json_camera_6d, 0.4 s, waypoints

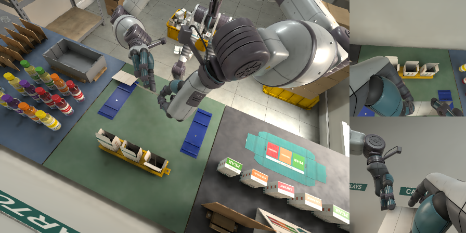R -82 -101 531, 24 97 -3, -9 -1 -100, 46, tips 21 12 153, 22 104 155, 8 54 91. L -34 -58 493, -48 -21 85, 24 -97 -10, 0, tips 22 -48 152, 26 -64 155, 9 -55 79. Base. Camera 711, 12 -45 -88
{"right": {"position": [-0.082, -0.101, 0.531], "rotation": [0.966, -0.247, -0.082, -0.087, -0.011, -0.996], "gripper": 0.046, "thumb": [0.021, 0.012, 0.153], "index": [0.022, 0.104, 0.155], "middle": [0.008, 0.054, 0.091]}, "left": {"position": [-0.034, -0.058, 0.493], "rotation": [-0.843, -0.152, -0.515, 0.236, -0.967, -0.101], "gripper": 0.000, "thumb": [0.022, -0.048, 0.152], "index": [0.026, -0.064, 0.155], "middle": [0.009, -0.055, 0.079]}, "base": [0.000, 0.000, 0.000]}

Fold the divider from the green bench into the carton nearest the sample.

{"right": {"position": [-0.084, -0.113, 0.532], "rotation": [0.966, -0.247, -0.081, -0.087, -0.012, -0.996], "gripper": 0.048, "thumb": [0.022, 0.012, 0.153], "index": [0.022, 0.104, 0.155], "middle": [0.008, 0.054, 0.093]}, "left": {"position": [-0.034, -0.058, 0.493], "rotation": [-0.843, -0.152, -0.515, 0.236, -0.966, -0.101], "gripper": 0.000, "thumb": [0.022, -0.055, 0.150], "index": [0.027, -0.056, 0.152], "middle": [0.009, -0.055, 0.079]}, "base": [0.000, 0.000, 0.000]}
